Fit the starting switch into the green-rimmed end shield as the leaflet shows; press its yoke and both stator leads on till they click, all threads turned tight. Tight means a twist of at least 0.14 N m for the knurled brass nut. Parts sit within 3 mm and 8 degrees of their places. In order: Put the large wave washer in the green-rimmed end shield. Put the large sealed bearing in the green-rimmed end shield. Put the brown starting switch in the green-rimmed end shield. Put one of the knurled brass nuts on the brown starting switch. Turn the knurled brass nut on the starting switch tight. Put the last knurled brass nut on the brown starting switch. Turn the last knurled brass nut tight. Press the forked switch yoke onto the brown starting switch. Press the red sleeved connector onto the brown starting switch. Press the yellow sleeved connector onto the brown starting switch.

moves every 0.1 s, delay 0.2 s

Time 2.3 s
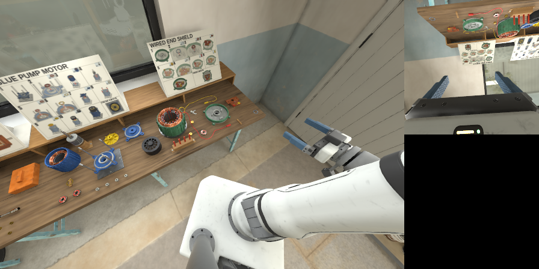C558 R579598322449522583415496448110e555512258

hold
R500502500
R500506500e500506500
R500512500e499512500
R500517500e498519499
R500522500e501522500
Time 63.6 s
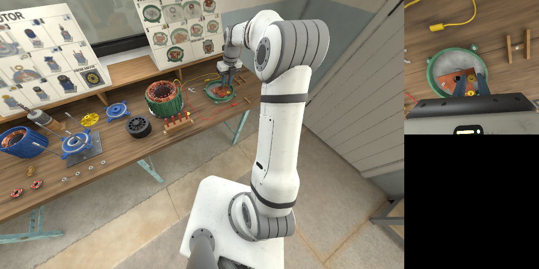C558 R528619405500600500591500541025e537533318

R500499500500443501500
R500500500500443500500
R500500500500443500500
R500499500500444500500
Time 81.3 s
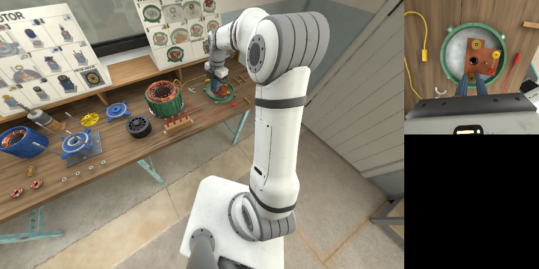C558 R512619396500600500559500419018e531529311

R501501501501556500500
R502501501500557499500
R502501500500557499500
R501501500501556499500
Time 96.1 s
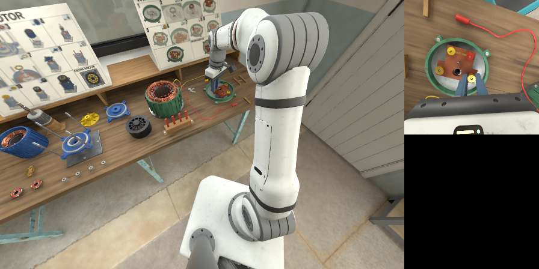C558 R512619396500600499428500431018e531530312

hold
R500500500500496500500
R500500500500477500500
R500500500500455500500
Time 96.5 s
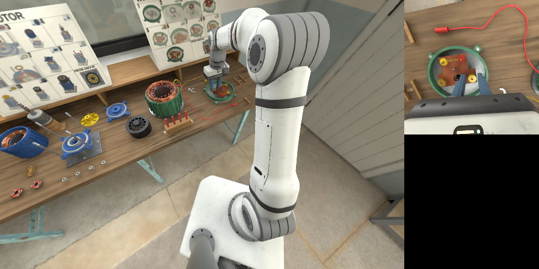C558 R512619396501600500409500458028e531529311

R500500500500442500500
R500500500499440500500
R500500500499440500500
R500500500499440500500
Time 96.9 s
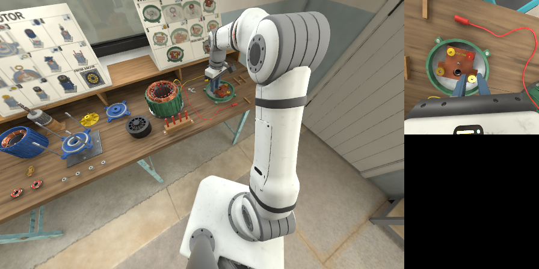C558 R512619396501600500441501419025e531529311

R500500500499440501500
R500500500499440500500
R500500500500440500500
R500499499500440500500
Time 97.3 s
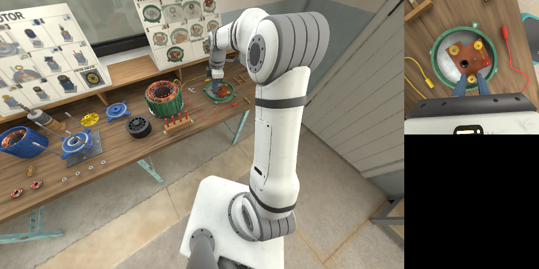C558 R512619396500600500521500402025e531530312

R500499499499440501500
R500500500499440500500
R500500500499440500500
R500500500500440500500
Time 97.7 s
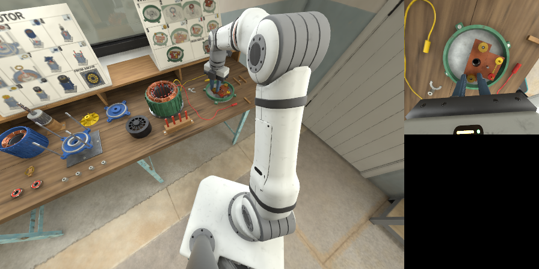C558 R512619396500600500586500449025e531529311

R500500500500440500500
R500500500500440500500
R500499500499440500500
R500499500499440500500
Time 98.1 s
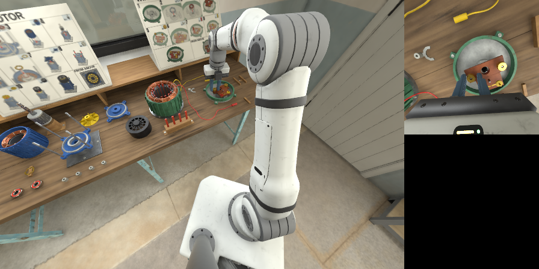C558 R512619396500600500596500530025e531529311

R500500500499439500500
R500500500500439500500
R500500500500440500500
R500500500500440500500
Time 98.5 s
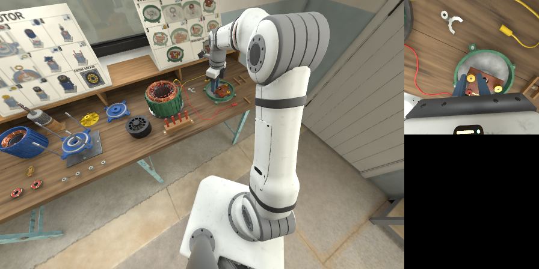C558 R512619396500600500542500591025e531530312

R500500499499440500500
R500500500499440500500
R500499500499440500500
R500499500500440500500
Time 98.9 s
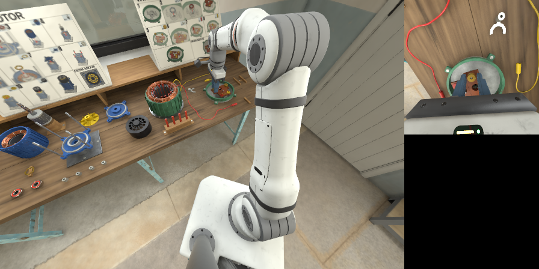C558 R512619396501600500461500592025e531529311

R500500500500440501500
R500500500500444501500
R500500500500463500500
R500499499500484500500
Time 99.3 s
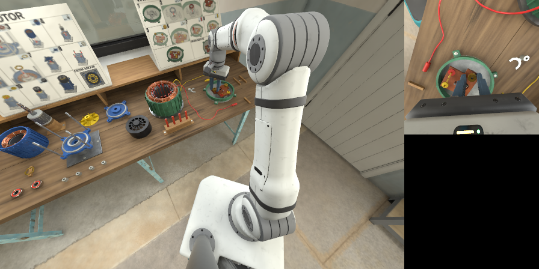C558 R512619396500600500406500533025e531529311

hold
R500500500500500500475
hold
hold
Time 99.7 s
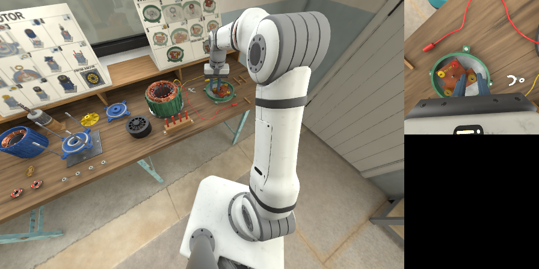C558 R512619396500600500400500500025e531529311

hold
hold
hold
R501500500500524500500
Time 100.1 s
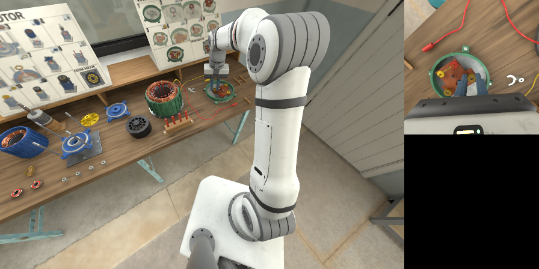C558 R512619396500600500400500500019e531529311

R501500500500547500500
R501500500500559500500
R501500500500560500500
R501500500500561500500
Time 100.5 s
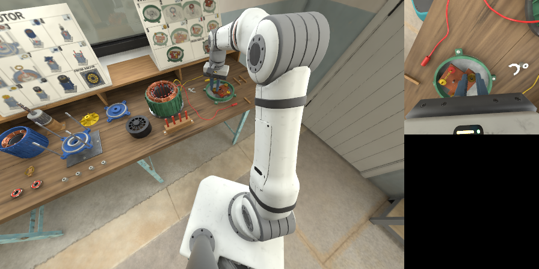C558 R512619396500600500408500539019e531529311

R501500500501561499500
R501500500501561499500
R501500500501561499500
R501500500500561500500
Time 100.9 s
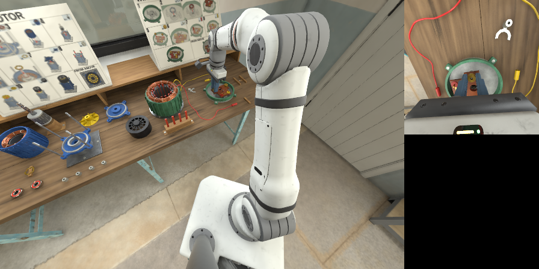C558 R512619396500600500467500594019e531529312

R501500500501560500500
R501500500501560500500
R501500500501560500500
R501500500500560500500
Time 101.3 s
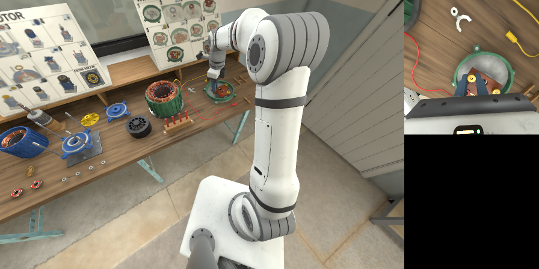C558 R512619396500600500548500588019e531529311

R501500500500560500500
R501500500500561499500
R501500500500561499500
R501500500501560499500
